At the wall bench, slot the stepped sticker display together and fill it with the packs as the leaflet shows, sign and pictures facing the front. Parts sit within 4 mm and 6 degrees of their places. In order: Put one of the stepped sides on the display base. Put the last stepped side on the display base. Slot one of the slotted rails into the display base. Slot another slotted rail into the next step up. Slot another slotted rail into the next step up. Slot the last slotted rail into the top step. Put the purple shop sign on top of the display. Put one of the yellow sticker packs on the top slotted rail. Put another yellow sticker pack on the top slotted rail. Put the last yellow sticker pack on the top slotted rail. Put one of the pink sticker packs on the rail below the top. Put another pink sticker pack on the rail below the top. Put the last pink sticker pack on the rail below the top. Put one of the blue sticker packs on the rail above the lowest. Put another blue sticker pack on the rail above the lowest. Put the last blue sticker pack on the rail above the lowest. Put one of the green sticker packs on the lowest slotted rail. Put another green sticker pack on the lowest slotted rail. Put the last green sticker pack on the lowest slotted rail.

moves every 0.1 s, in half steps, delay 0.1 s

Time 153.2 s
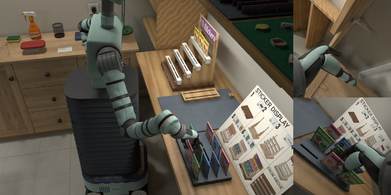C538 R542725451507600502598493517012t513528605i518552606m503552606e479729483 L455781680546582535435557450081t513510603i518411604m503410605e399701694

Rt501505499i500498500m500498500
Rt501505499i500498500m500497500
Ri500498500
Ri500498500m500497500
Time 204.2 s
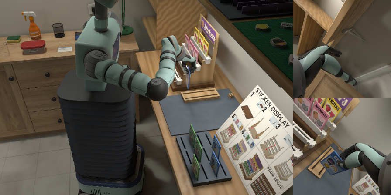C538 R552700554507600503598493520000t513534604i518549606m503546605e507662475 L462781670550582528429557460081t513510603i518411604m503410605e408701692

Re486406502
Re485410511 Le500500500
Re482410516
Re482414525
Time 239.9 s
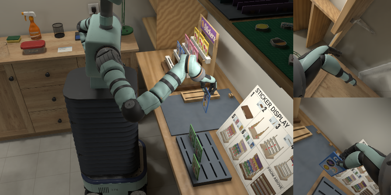C538 R565695508507600501598493518000t513535604i518548606m504547606e490679458 L453781680545582535435557450081t513510603i518411604m503410605e397701693

R487488607e566496534
R487488607503498500500e570496541
R487490607503498500500e573496550
R487490607501496499500e574492560
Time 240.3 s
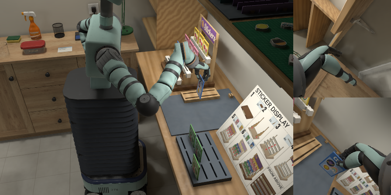C538 R562693532507600501598493519000t513535604i518548606m504547606e505678467 L453781680545582535435557450081t513510603i518411604m503410605e397701693

R484492607e572490564
R485490606503498500500e569486570
R485492606503496500500e565486577
R485496606e560486581
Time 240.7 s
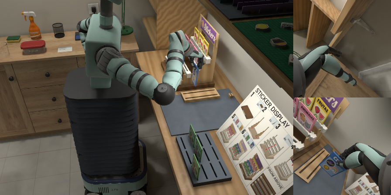C538 R559692555507600502597492521000t513535604i518548606m504547606e521675483 L453781680545582535435557450081t513510603i518411604m503410605e397701693

R485496606e556484587
R484498604e548484591
R484500604501498499500e540486594
R484502601e531490593
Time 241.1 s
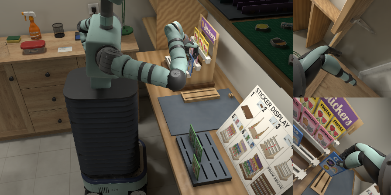C538 R556692579507600502597492522000t513535604i518548606m504547606e532671504 L453781680545582535435557450081t513510603i518411604m503410605e397701693

R486508586e520498582
R489516565
R493522534
R497522508
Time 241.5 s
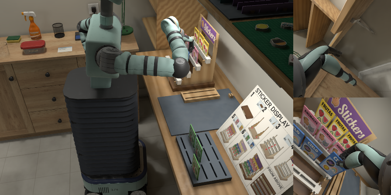C538 R554694596508600502597492523000t513535604i518548606m504547606e534670516 L453781680545582535435557450081t513510603i518411604m503410605e397701693

R497512497
hold
R499498499
hold
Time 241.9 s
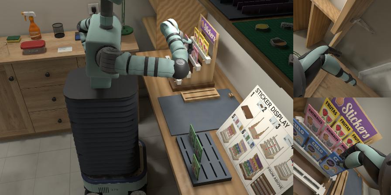C538 R554698597508600503597492523000t513535604i518548606m504547606e534673518 L453781680545582535435557450081t513510603i518411604m503410605e397701693

hold
hold
hold
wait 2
R497498494
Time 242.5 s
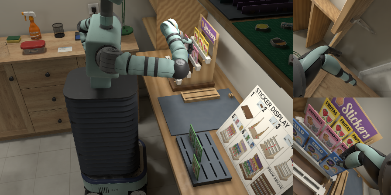C538 R554698597508600503597492523000t513535604i518548606m504547606e534673518 L453781680545582535435557450081t513510603i518411604m503410605e397701693

R496498493
hold
R497496497
hold
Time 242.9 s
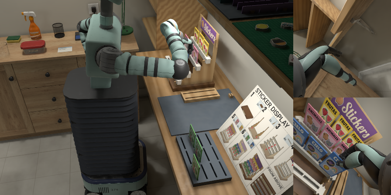C538 R554698596508600503597492523000t513535604i518548606m504547606e534673517 L453781680545582535435557450081t513510603i518411604m503410605e397701693

hold
Re498526507
Re496554517
Re492566524
Re491558522
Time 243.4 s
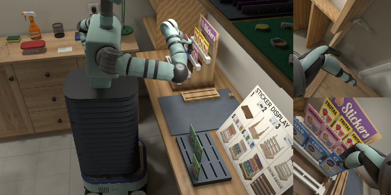C538 R554698596507600503597492523000t513535604i518548606m504547606e534679519 L453781680545582535435557450081t513510603i518411604m503410605e397701693

hold
hold
hold
R497496497501498499500
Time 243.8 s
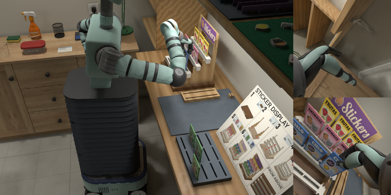C538 R554698596508600503597492523000t513535604i518548606m504547606e533686521 L453781680545582535435557450081t513510603i518411604m503410605e397701693

R499496499502498496500
R499498499505498493500
R497498497505496493500e493524498
R499498496505496493500
